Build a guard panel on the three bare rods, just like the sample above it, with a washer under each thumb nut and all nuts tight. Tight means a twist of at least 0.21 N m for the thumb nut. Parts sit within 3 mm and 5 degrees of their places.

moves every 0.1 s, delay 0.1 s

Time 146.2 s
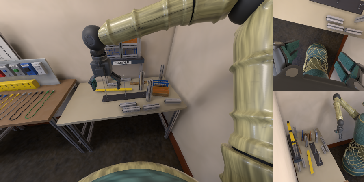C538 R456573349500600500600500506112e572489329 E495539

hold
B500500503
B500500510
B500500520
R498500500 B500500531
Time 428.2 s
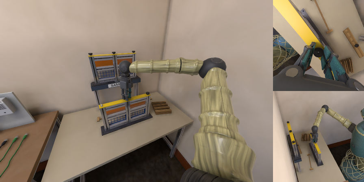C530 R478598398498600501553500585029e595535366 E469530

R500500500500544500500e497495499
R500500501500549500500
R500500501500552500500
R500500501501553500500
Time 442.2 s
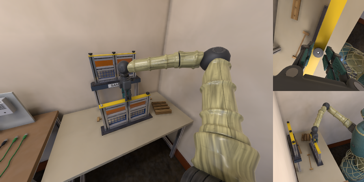C530 R478598398502600501555500416040e590522362 E469530

R500500500500449500500
R499500500500448500500
R499500499500448499500
R500500499500449499500
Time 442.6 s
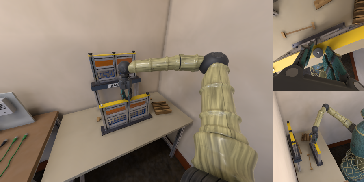C530 R478599398500600502598500480040e593528364 E469530

R500499500500448500500
R499500500500448500500
R499500500500449500500
R499500499500453500500
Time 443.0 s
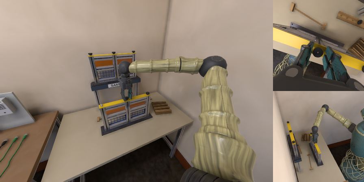C530 R478598398499600503588500547040e594533365 E469530

R500500499500465500500
R500499499500477500500e502507502
R500500500500489500500
R499500500
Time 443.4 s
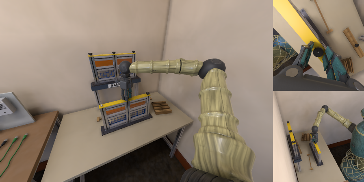C530 R478599398498600501549500587040e596536366 E469530

hold
R499499499500500500480
hold
hold
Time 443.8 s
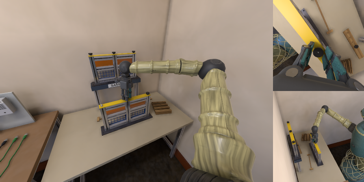C530 R478598398498600501548500588031e596537366 E469530

R500500500
R500500500500502500500
R500500500500509500500
R500500500500519500500
R500500500500534500500
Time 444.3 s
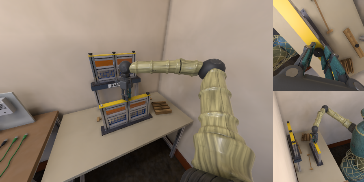C530 R478599398498600501553500585029e596536366 E469530

R500500500500545500500
R500500500500550500500
R500500501500552500500
R500500501500552500500
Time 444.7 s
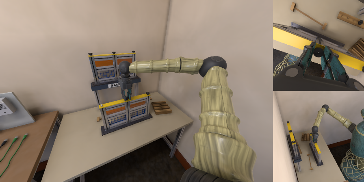C530 R477599398499600502588500547029e594532365 E469530

R500500501500553500500
R500500501500553500500e495491498
R501500500500552500500
R501500500500552500500
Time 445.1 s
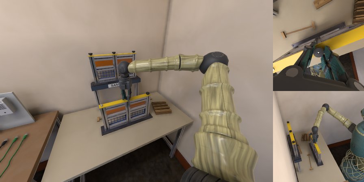C530 R477599398501600502592500461029e592528364 E469530

R501500500500553500500
R501500500500553500500
R501500500500552500500
R501500500500552499500
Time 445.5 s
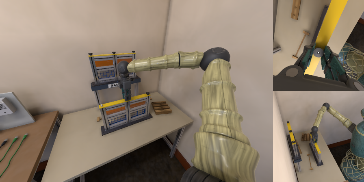C530 R478599398502600501538500407029e590522362 E469530

R501500500500553499500
R501500500500553499500
R501500500500553499500
R501500500500552499500
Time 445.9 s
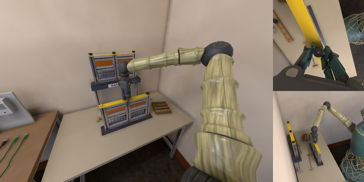C530 R478599398502600499470500405029e588516359 E469530

R500500499500552500500
R500499499500552500500
R500499499500553500500
R499499499500552500500
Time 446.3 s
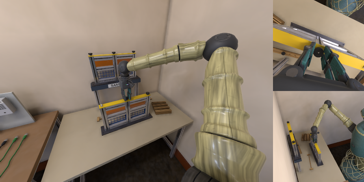C530 R477599398500600498407500463029e585508355 E469530

R499499499499551500500
R499499499499552500500
R499499499500552500500
R499499499500552500500
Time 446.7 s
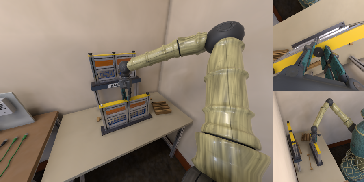C530 R477599398499600497405500531029e580499350 E469530

R499499499500552499500
R499499499500552499500
R499499499500550500500
R499499499500538499500
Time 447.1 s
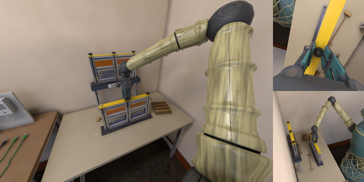C530 R477599398497600499456500590029e571488342 E469530

R499499500500524499500
R499499500500512500500
hold
hold
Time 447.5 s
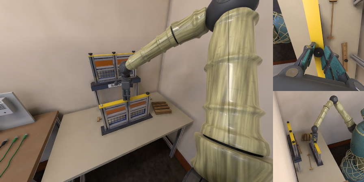C530 R478599398497600501505500600029e565481337 E469530

R499499500500500500514
R499499500500500500511
hold
hold
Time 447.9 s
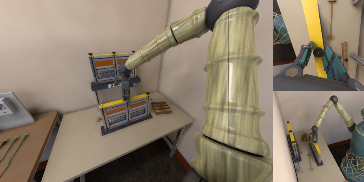C530 R477599398497600501506500600041e564481337 E469530

R500500499500498500500
R500500499500491500500
R500500500500482500500
R500500500500468500500
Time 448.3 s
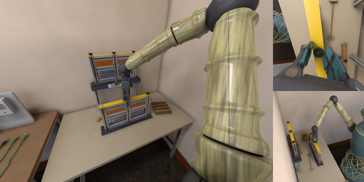C530 R478599398497600500500500600040e566482338 E469530

R500500500500455500500
R500500500500449500500
R500500500500448500500
R499500500500448500500
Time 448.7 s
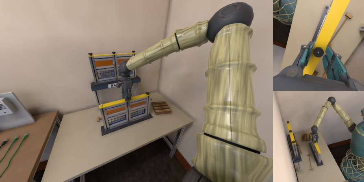C530 R478599398498600499442500582040e575491345 E469530

R499500499500449500500
R500500499500449500500
R500500499500448500500
R500501500500447500500
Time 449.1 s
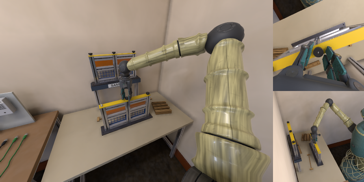C530 R478599398499600498401500517040e582502352 E469530

R500500500500448500500
R500500500500449500500
R499500499500448500500
R499500499500449500500
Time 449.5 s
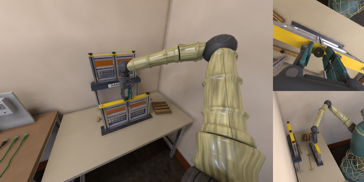C530 R478599398501600498414500449040e586511357 E469530

R500500499500448499500
R500500500500448500500
R499500500500448500500
R500500499500448500500
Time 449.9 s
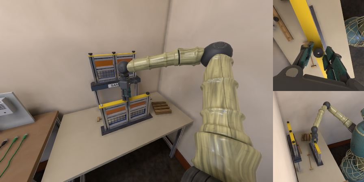C530 R478599398502600500485500401040e589518360 E469530

R500500500500448500500
R500500500500449500500
R499500500500448499500
R499500499500448499500
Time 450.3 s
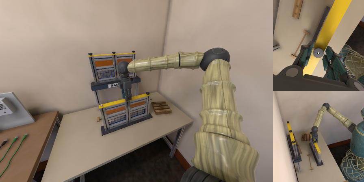C530 R478599398502600502560500420040e591524363 E469530

R499499500500448500500
R500499500500448500500
R500500499500448500500
R499500499500448500500e505516505
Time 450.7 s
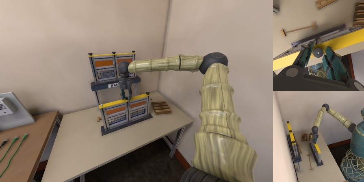C530 R478599398501600503597500476040e593529364 E469530

R499500499500449500500
R500500500500449500500
R500500500500452500500
R500500499500462499500
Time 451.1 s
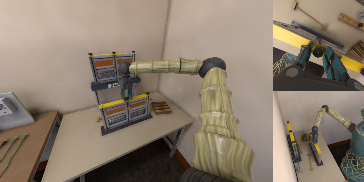C530 R478599398498600502580500560040e595535366 E469530

R499500499500475499500
R499499500500487500500
hold
hold
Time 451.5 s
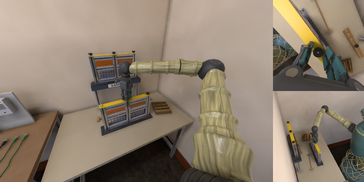C530 R478599398498600501549500587040e595537367 E469530

R499500499500500500479
R499500499
hold
hold
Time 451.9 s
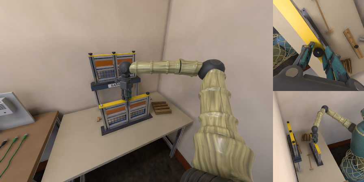C530 R477599398498600501548500588037e595537367 E469530

R500500500500501500500
R500500500500508500500
R500500500500517500500
R500500500500531500500
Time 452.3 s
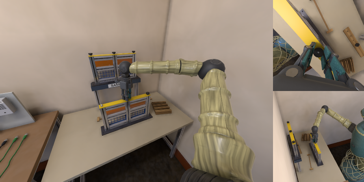C530 R477599398498600501552500585029e595537366 E469530

R500500500500544500500
R500500500500550500500
R500500500500551500500
R500500501500551500500
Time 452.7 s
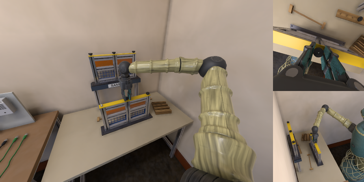C530 R477599398499600502595500533029e594533366 E469530

R500500500500552500500
R500500500500552500500e496491497
R501500500500551500500
R501500500500551500500
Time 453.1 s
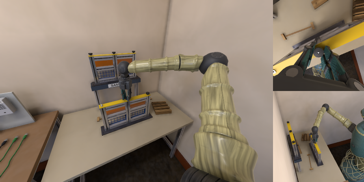C530 R477599398501600502594500465029e592528364 E469530

R501500500500551500500
R501500500500552500500
R501500500500553500500
R501500500500554499500
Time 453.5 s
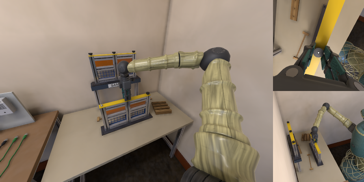C530 R478599398502600501543500410029e590523362 E469530

R501500500500553499500
R501500500500553499500
R501500500500554499500
R501500500500554499500
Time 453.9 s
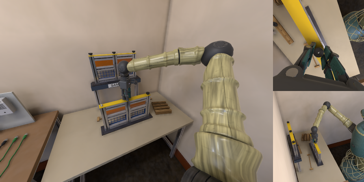C530 R478599398502600499454500411029e588516360 E469530

R500500499500553500500e495485493
R500499499500553500500
R500499499500554500500
R499499499500554500500
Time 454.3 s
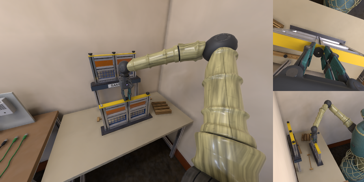C530 R477599398500600498404500472029e585509356 E469530

R499499499499554500500
R499499499499547500500
R499499499500534500500
R499499499500523500500
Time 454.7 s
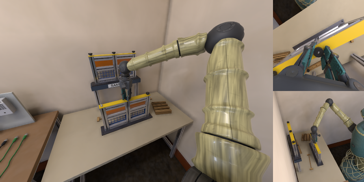C530 R477599398499600497408500538029e581501351 E469530

R499499499500518500500
R499499499500515500500
R499499499500512500500
R499499499500509500500
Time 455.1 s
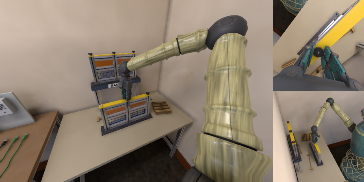C530 R478599398498600498424500565029e579497349 E469530

hold
hold
R499499499500509500500
R499499499500519500500
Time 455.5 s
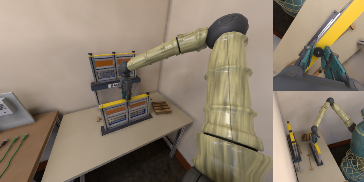C530 R478599398498600498428500569029e578496348 E469530

R499499499500532500500
R499499499500541500500
R499499499500537500500
R499499499500527500500
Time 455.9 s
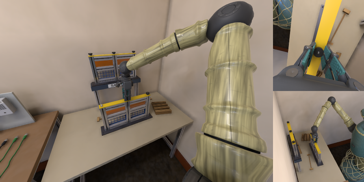C530 R478599398497600499469500595029e573489344 E469530

R499499500500521500500
R499499500500519500500
R499499500500516500500
R499499500500513500500
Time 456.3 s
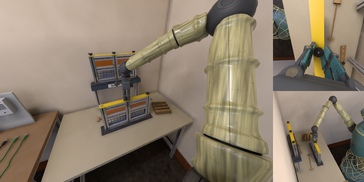C530 R478599398497600500496500600029e568484340 E469530

hold
hold
hold
R500499500500501500515
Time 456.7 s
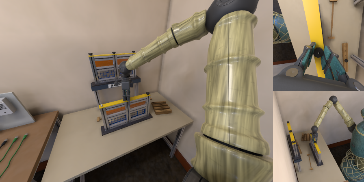C530 R478599398497600500505500600029e566483339 E469530

R500499500500501500511
hold
hold
R500493499
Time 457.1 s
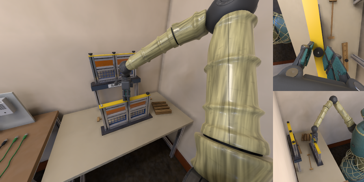C530 R478599398497600500506500600040e566483339 E469530

R500481500500499500500
R505477504501494500500
R512481510501487500500
R516489515501483500500
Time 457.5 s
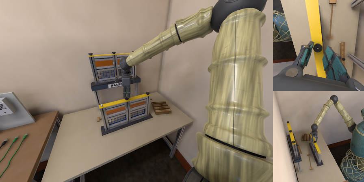C530 R479592399497600501499499600040e569482337 E469530

R517494518502481499500
R516496517502481499500
R516496515502481499500
R516498516502481499500
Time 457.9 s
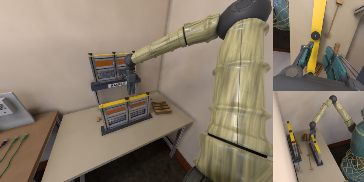C530 R486589405497600502474497597040e578487339 E469530

R515500516501482499500
R513502516501482499500
R512503516502481499500
R511505516502481499500
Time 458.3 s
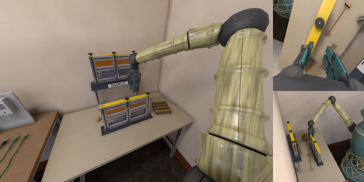C530 R493589413498600504445496584040e586494342 E469530

R510507516502481498500
R509509516502481498500
R507510516502481499500
R506512515502482499500
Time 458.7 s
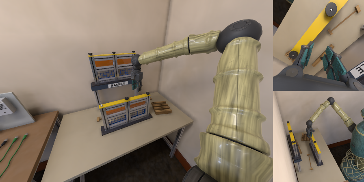C530 R498592420499600505423495564040e590500346 E469530

R506513516502482498500
R505515516501481498500
R503517516501481499500
R503518516502481499503
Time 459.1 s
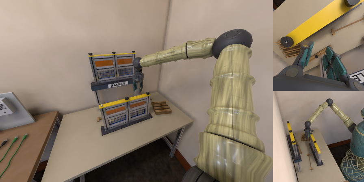C530 R500598427499600507410496543040e591506351 E469530

R503518516502482498500
R503518515502482498500
R503518515502481498496
R504517516502481498500
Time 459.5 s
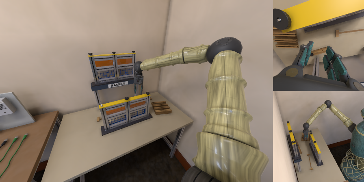C530 R502607435500600509401499512043e591513356 E469530

R503518515502482498500
R502519516502481498500
R503518516501481498500
R503518515501481498500
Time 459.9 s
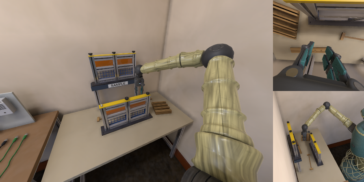C530 R504615442500599511402502483039e590519360 E469530

R504518516502482498500
R503517515502482498500
R503517515502481497500
R503518516502481497500
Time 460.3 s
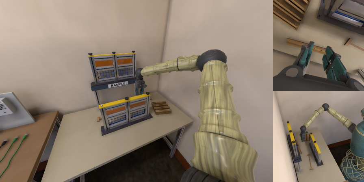C530 R506623449500599512411506456039e589525364 E469530

R503518516501482497500
R503518516501481497500
R503518516502481498500
R503518515502482498500
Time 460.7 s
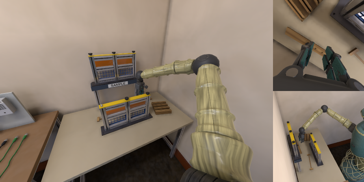C530 R507630455501599513425510435039e587531368 E469530

R503518515502482497500
R502518515502481497500
R503517516501481497500
R504517515501482496500
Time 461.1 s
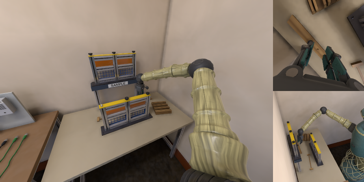C530 R509640463501599516450514415039e585537371 E469530

R503518516502482496500
R502517515502482497500
R503516514501482497500
R504514512501485497500
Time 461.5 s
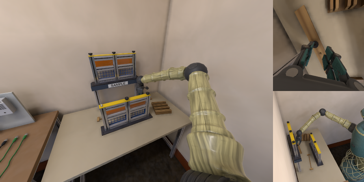C530 R510647470502598517476517404039e582543375 E469530

R502510509501490498500
R500505505501494499500
hold
hold
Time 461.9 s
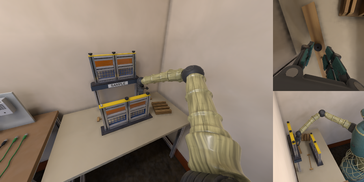C530 R511652474502598518490518402039e580547377 E469530

hold
hold
R500505501
R499512503501499500500
R499517504
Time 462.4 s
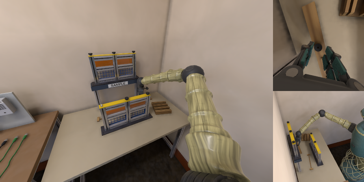C530 R511652474502598519490519402039e580548377 E469530

R500518503
R500515502
R499509501
R499504500
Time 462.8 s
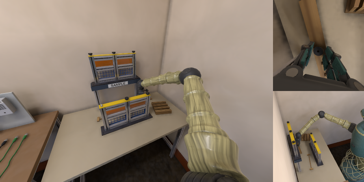C530 R511660475502598519491519402039e578551379 E469530

hold
hold
R500499500500500500481
hold
